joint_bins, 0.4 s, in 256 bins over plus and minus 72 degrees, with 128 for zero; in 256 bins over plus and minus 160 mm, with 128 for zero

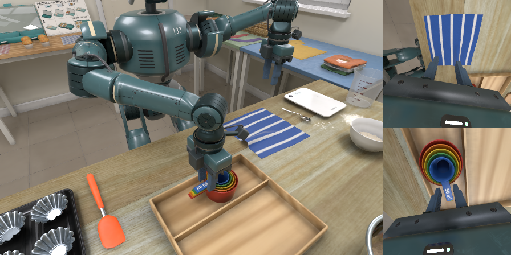R joints 96 9 -102 57 -79 84 -52, 577 -55 82, 0 -1 -100, 99 16 0, 29. L joints 141 67 -124 119 -68 94 -51, 363 304 207, 0 0 -100, 99 -14 0, 40. Torso joints 295. Base. Camera 897 -240 528, -73 33 -60, 42 91 -1

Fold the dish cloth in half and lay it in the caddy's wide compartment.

132 128 130 131 130 132 131 92 127 134 126 134 124 127 198 92 128 128 128 128
